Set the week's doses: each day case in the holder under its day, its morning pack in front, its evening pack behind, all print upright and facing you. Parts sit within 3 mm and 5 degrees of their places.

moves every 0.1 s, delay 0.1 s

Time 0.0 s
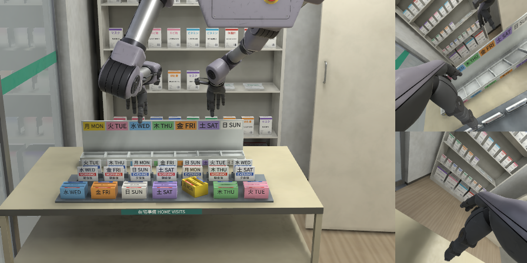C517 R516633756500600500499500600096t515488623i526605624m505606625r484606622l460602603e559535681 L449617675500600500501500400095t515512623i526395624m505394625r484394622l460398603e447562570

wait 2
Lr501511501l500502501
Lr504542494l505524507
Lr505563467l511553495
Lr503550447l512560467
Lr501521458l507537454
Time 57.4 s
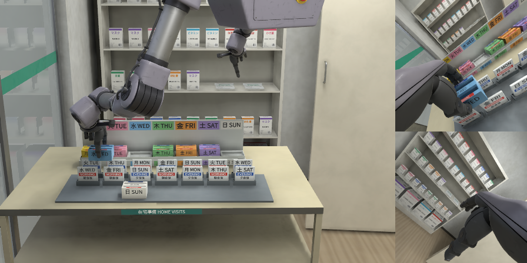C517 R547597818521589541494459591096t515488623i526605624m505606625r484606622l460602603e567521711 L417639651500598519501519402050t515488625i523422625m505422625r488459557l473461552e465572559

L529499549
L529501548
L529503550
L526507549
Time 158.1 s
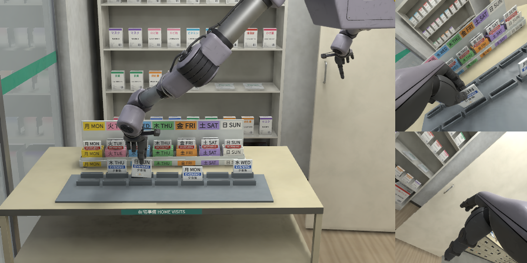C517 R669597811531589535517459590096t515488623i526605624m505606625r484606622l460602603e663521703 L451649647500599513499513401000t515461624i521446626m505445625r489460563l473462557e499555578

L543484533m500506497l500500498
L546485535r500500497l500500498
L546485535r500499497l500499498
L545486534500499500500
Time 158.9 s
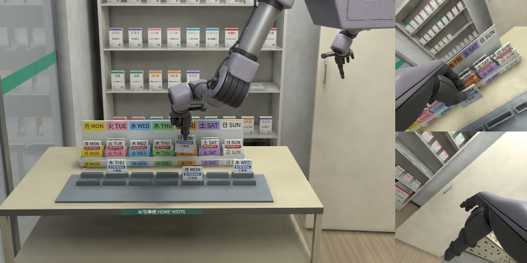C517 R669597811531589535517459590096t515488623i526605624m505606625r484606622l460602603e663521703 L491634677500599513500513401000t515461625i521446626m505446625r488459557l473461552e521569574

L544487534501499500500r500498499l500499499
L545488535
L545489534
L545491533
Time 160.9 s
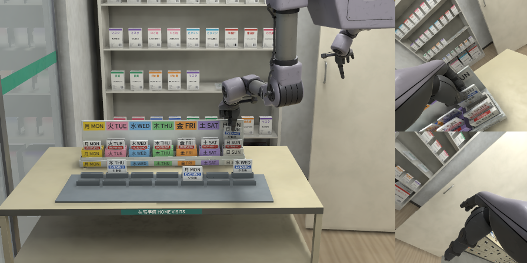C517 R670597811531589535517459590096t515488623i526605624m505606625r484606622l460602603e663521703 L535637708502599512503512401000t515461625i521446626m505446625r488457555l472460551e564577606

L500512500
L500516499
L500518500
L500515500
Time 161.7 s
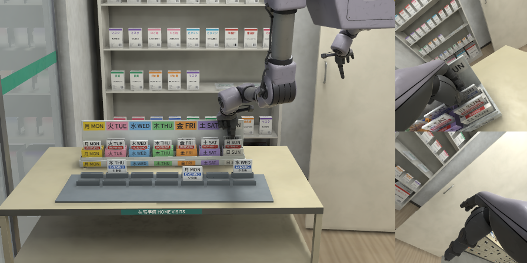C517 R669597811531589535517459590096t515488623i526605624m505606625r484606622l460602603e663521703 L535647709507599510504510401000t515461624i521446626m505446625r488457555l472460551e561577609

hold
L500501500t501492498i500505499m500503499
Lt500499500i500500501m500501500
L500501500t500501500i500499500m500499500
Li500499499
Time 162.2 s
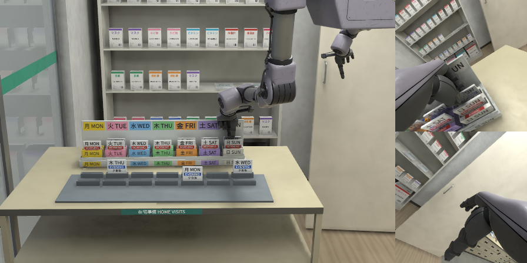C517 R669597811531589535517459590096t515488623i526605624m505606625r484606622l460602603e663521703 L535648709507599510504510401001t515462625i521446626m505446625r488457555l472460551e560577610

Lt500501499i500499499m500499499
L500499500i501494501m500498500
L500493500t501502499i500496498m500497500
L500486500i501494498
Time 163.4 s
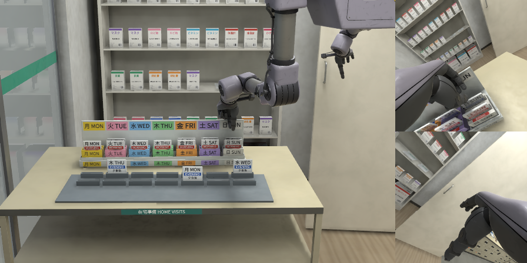C517 R669597811531589535517459590096t515488623i526605624m505606625r484606622l460602603e663521703 L535636709507599510504510401009t515466624i522440626m505442625r489459562l473462556e562577607

L504507476500501501500i500496500l500500501
L506511462501501502500t500503500m500497500l500500501
L508512453502502503500i500499500
L509514448502502503500
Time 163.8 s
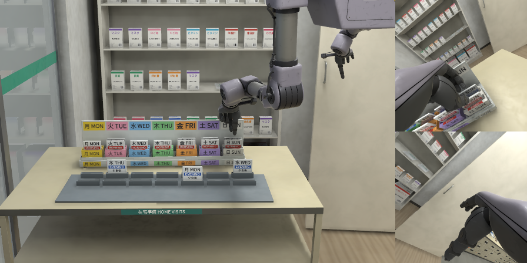C517 R669597811531589535517459590096t515488623i526605624m505606625r484606622l460602603e663521703 L536639699506599511503510401018t515470624i522436626m505437625r489460566l473462559e565578598

L509515445502502503500
L508514448501502503500
L507513451501502502500
L506511461501501501500
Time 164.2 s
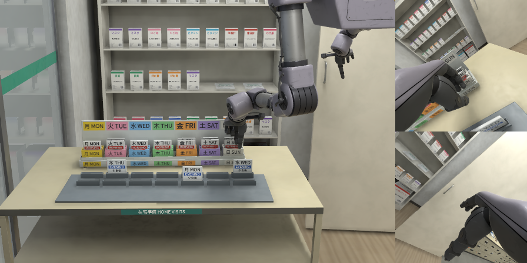C517 R669597811531589535517459590096t515488623i526605624m505606625r484606622l460602603e663521703 L540645676501599513500513401019t515471625i522436625m505436625r489460566l473463559e570577577

L504508472
L502504486
L500501495500500501500
L500500500
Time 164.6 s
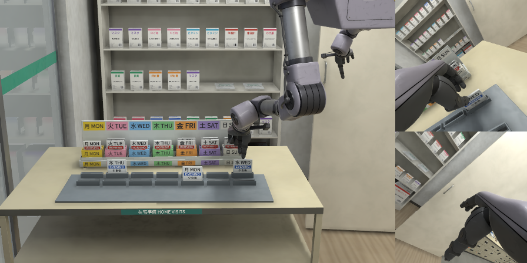C517 R670597811531589535517459590096t515488623i526605624m505606625r484606622l460602603e663521703 L541648664500599514499514401019t515471625i522436625m505436625r489460566l473463559e571574566

hold
hold
hold
L501507500500500499500t500496500i500503500m500503500
L501515500t500494500i500504500m500505500
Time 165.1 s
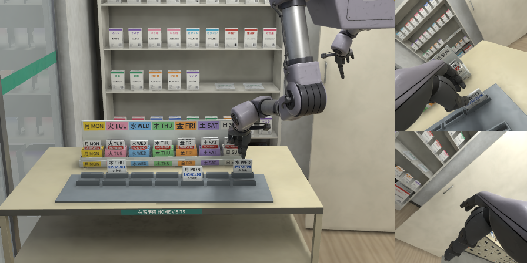C517 R669597811531589535517459590096t515488623i526605624m505606625r484606622l460602603e663521703 L541648664500599514498514401019t515471625i522436625m505436625r489460566l473463559e571574566

L500517500t500494500i500505500m500505500
L500514501t500495500i500505500m500505500
L500508500t500495500i500505500m500505500
L500503500t500495500i500505500m500505500
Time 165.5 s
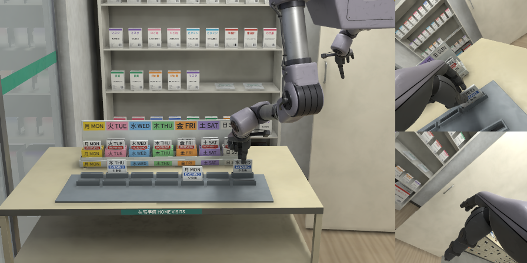C517 R669597811531589535517459590096t515488623i526605624m505606625r484606622l460602603e663521703 L541654664501599514499514401008t515465625i522441625m505441625r489460566l473463559e570575568

L500501500t500495500i500505500m500505500
L500499500t500497499i500501499m500501499
L500490499t501491497i500503498m500503498r500500499l500500499
L498480501t502486494i500506497m500506496r500500497l500500497
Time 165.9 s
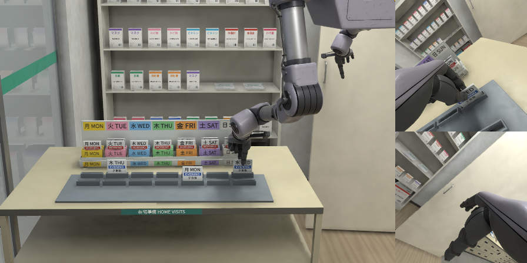C517 R669597811531589535517459590096t515488623i526605624m505606625r484606622l460602603e663521703 L542655664500599514498514401002t515462625i521445626m505445626r489460566l473463559e570575568

L490472511500502500500t502485494i499507497m500507496
L479468522500505500500i499508498m500508497r500500497l500500497
L471467529500508500500i499508497m500507497r500500497l500500498
L467468532500510500500l500500498
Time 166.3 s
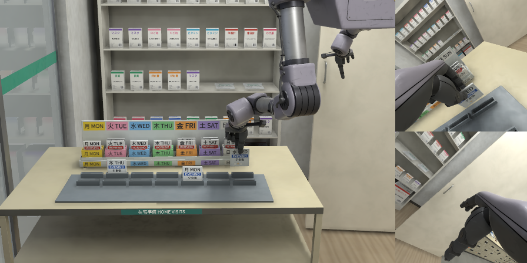C517 R670597811531589535517459590096t515488623i526605624m505606625r484606622l460602603e663521703 L537644668501599514495514401000t515460624i521444625m505445625r489460562l473463556e566575568

L467471532500511500500t501486495r500500497l500500498
L468471532500510500500
L475477525500507500500r500499497l500499498
L484485517500504500500
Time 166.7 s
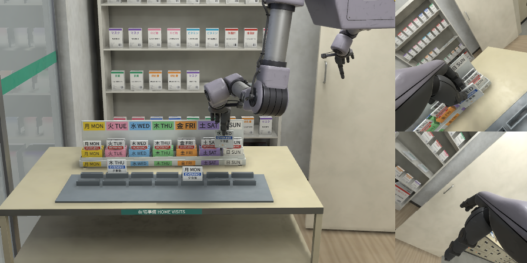C517 R669597811531589535517459590096t515488623i526605624m505606625r484606622l460602603e663521703 L523631682503599514480514403000t515460624i521445625m505446625r489460559l473462554e546577579

L492493508
Lr500499499l500499499
hold
L500500500
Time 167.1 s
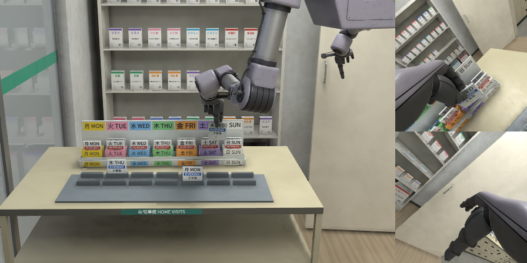C517 R669597811531589535517459590096t515488623i526605624m505606625r484606622l460602603e663521703 L519627687503599514477514404000t515460624i521445625m505446625r488458557l473461552e540577583

Lr500499499l500499499 B500501500
B505503503
B515508509
B526514515
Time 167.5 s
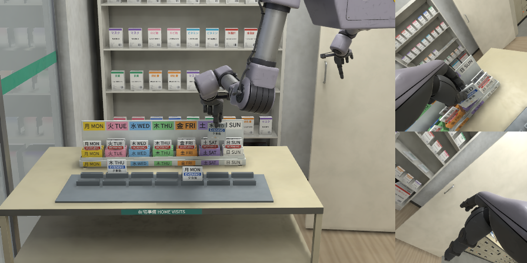C517 R667598812531589535516459590096t515488623i526605624m505606625r484606622l460602603e662521703 L518627687503599514477514404000t515460624i521445625m505446625r488457556l472460551e540577583

B536520520
B543525524
B549529528
B554532531
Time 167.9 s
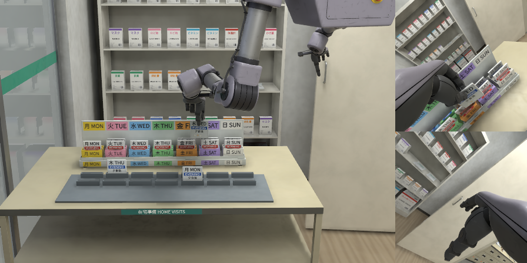C517 R645597826529589537511459590096t515488623i526605624m505606625r484606622l460602603e644521717 L502627693502599514483514403000t515460624i521445625m505446625r488457556l472460551e529577590

B556532532
B556532532
B554531531
B550529529
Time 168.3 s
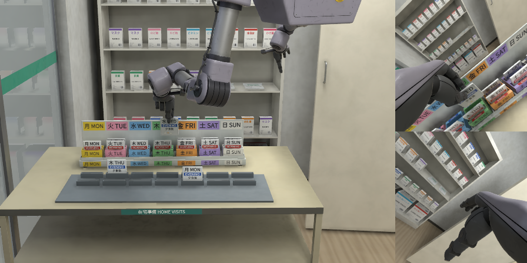C517 R603597847525589539503459591096t515488623i526605624m505606625r484606622l460602603e612521739 L473627701501599514492514401000t515460624i521445625m505446625r488457556l472460551e510577601

B545526526
B538522521
B529516516
B518510511
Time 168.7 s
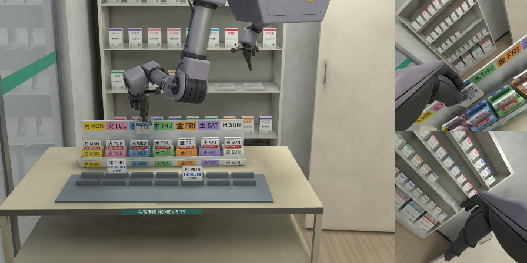C517 R566597861522589541496459591096t515488623i526605624m505606625r484606622l460602603e585521754 L448627705500599514500514401000t515460624i521445625m505446625r488457556l472460551e493577609

B507504505
hold
hold
hold
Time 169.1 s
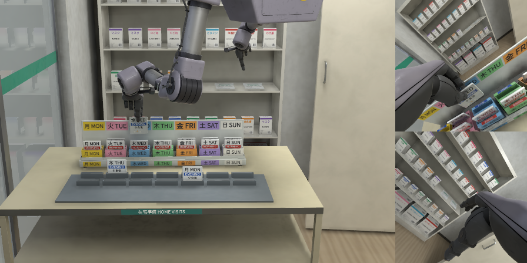C517 R557597864521589541494459591096t515488623i526605624m505606625r484606622l460602603e578521757 L443627705500599514502514401000t515460624i521445625m505446625r488457556l472460551e489577610

hold
hold
L501512500499502500500
L501524501497504501500
L501528501497504501500
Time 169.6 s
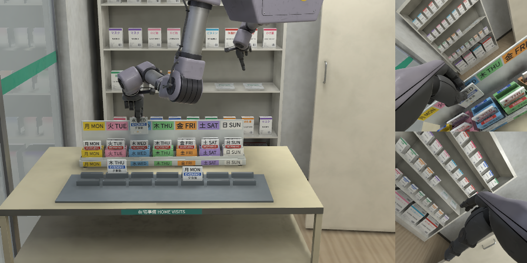C517 R558597864521589541494459591096t515488623i526605624m505606625r484606622l460602603e578521757 L443629705500599514501514401000t515460624i521445625m505446625r488457556l472460551e490577611

L501525500
L500519499
L501514500
L500515500
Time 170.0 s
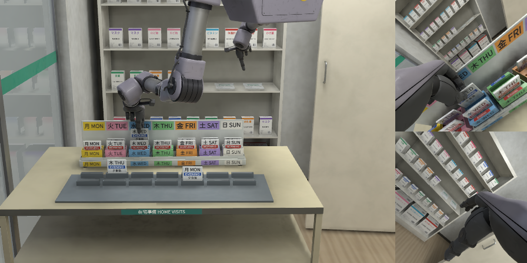C517 R558597864521589541494459591096t515488623i526605624m505606625r484606622l460602603e578521757 L443639705499599511497511401000t515460624i521445625m505446625r488457556l472460551e490577615

L500518500
L500515500
L500511500
hold
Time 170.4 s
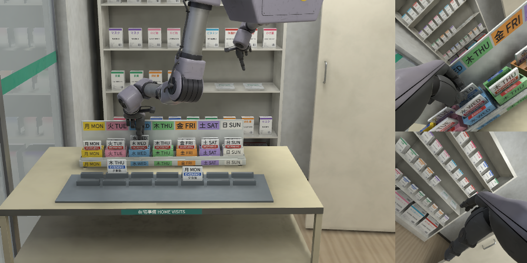C517 R558597864521589541494459591096t515488623i526605624m505606625r484606622l460602603e578521757 L443646706500599511497511401000t515460624i521445625m505446625r488457556l472460551e490578617

hold
L500500500
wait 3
L501500500
hold
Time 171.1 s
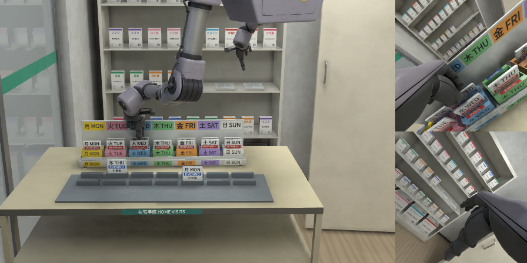C517 R558597864521589541494459591096t515488623i526605624m505606625r484606622l460602603e578521757 L443648706499599511497511401000t515460624i521445625m505446625r488457556l472460551e490578618

hold
hold
L500501500t501491497i500505498m500504498
Lt500498500i500501500m500501500
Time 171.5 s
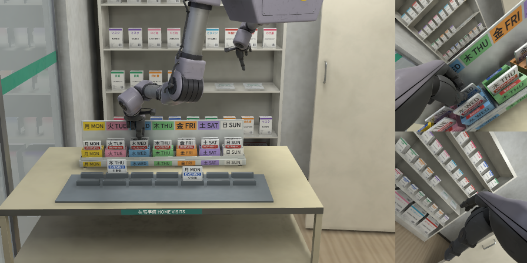C517 R558597864521589541494459591096t515488623i526605624m505606625r484606622l460602603e578521757 L444648706499599511497511401000t515460624i521445625m505446625r488457556l472460551e490578618

Lt500501500i500499500m500499500
hold
Lt500500499i500499500m500499500
L500499500t500501500i500499500m500499500
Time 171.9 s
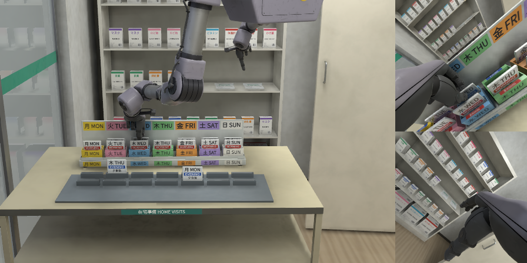C517 R558597864521589541494459591096t515488623i526605624m505606625r484606622l460602603e578521757 L444648706499599511497511401003t515462625i521444625m505445625r488457556l472460551e490578618

L500494500t500502500i500498500m500497500
L500487500t500502500i500498500
L499476500i500499500r500501502l500501502
L499470500t500501500r500502506l500501504
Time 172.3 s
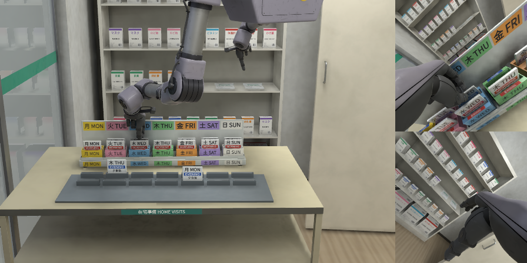C517 R558597864521589541494459591096t515488623i526605624m505606625r484606622l460602603e578521757 L444645706499599511497511401007t515464624i521442625m505442625r488457556l472460551e491578617

L500479500r500503506l500501504
L501492500r500502506l500501505
Lr500501504l500501504
Lr500500503l500501503
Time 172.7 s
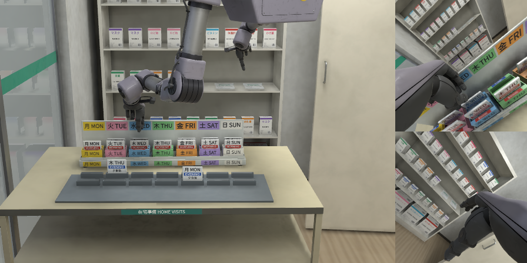C517 R557597864521589541494459591096t515488623i526605624m505606625r484606622l460602603e578521757 L443637705499599511497511401008t515465624i521441625m505441625r489460561l473461555e490577614

Lr500500502l500501502
L500500500t500501500i500499500m500499500
L506502493t500505500i500496500m500496500r500500501
L514503484i500495500m500495500
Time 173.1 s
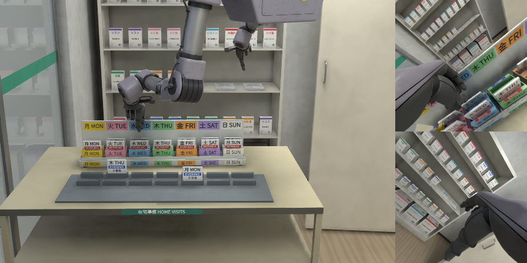C517 R558597864521589541494459591096t515488623i526605624m505606625r484606622l460602603e578521757 L444637706499599511497511401008t515465624i521441625m505441625r489460565l473463559e490577614

L524506473
L532507465
L535508461i500499500
L535509460
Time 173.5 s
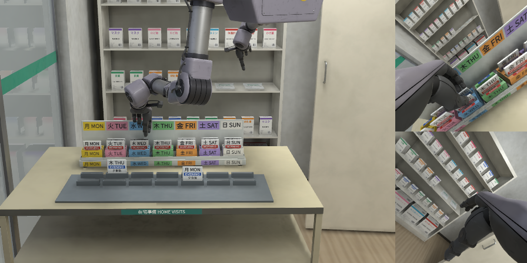C517 R557597864521589541494459591096t515488623i526605624m505606625r484606622l460602603e578521757 L451638697499599511497511401017t515469624i522437625m505436625r489460566l473463559e498576603

L534508461501500499500
L536508460
L536508460
L535508460501500500500
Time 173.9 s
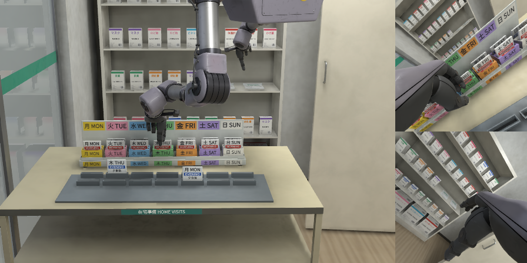C517 R558597864521589541494459591096t515488623i526605624m505606625r484606622l460602603e578521757 L468642678500599512497512401018t515470624i522436625m505436625r489460566l473463559e510571587

L535508460
L536508460501499499500
L534508463
L532508464
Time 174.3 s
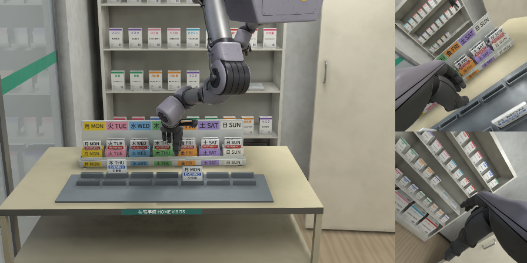C517 R558597864521589541494459591096t515488623i526605624m505606625r484606622l460602603e578521757 L483645660500599513498513401018t515470624i522436625m505436626r489460566l473463559e523561574

L527507469
L519505478
L509502489
hold
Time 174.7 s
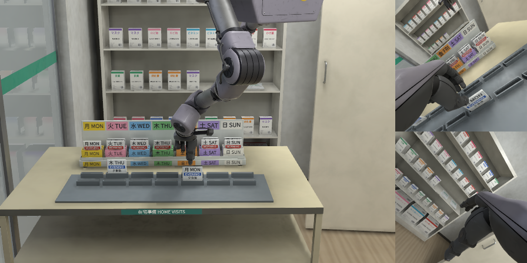C517 R558597864521589541494459591096t515488623i526605624m505606625r484606622l460602603e578521757 L494648647500599514498514401018t515470624i522436625m505436625r489460566l473463559e529553567

hold
L500500500
Lt500499500i500501500m500502500
L501506500t500495500i500504500m500505500
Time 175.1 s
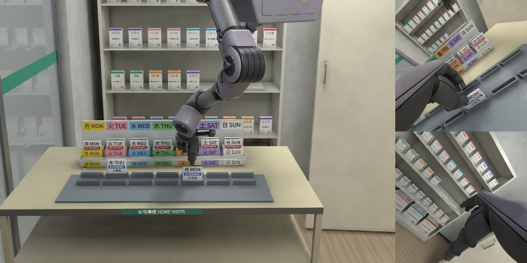C517 R558597864521589541494459591096t515488623i526605624m505606625r484606622l460602603e578521757 L495648646500599513498513401018t515470624i522436625m505436625r489460566l473463559e530552566

L501513500501500500500i500505500m500505500
L500516500t500495500i500505500m500506500
L500515500t500496500i500505500m500506500
L500510500t500496500i500505500m500506500
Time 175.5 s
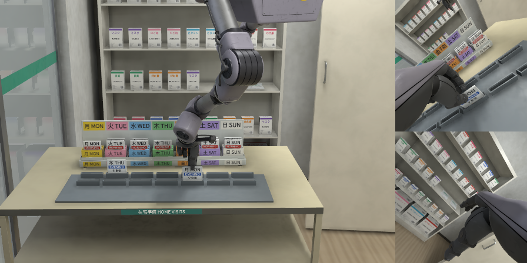C517 R557597864521589541494459591096t515488623i526605624m505606625r484606622l460602603e578521757 L496654646500599514498514401007t515464624i521441625m505443626r489460566l473463559e528554567

Lt500496500i500505500m500506500
Lt500501500i499506500m500501499
Lt501495498i500502499m500503498
L500493500t501489496i500503498m500505497r500499498l500499498
